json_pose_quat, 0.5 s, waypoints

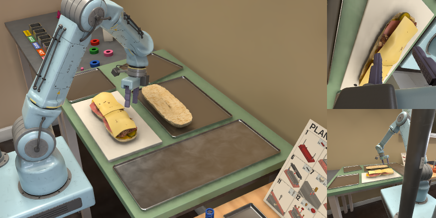R 429 90 995, -26 -19 -95, -72 -61 32, 52. Base. Camera -65 -1098 1787, 38 75 -55, 88 -48 -4
{"arm": {"position": [0.429, 0.090, 0.995], "rotation": [0.143, 0.895, -0.415, -0.077], "gripper": 0.052}, "base": [0.000, 0.000, 0.000]}

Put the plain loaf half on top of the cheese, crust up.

{"arm": {"position": [0.446, 0.104, 1.002], "rotation": [0.191, 0.974, -0.119, -0.041]}}
